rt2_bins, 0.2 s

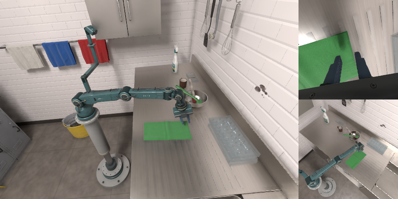R 705 -192 949, 26 -7 -96, 96 -9 26, 29. Camera 478 -807 1647, 1 78 -62, 100 -6 -7

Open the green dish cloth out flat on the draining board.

0 120 131 138 133 131 104 187
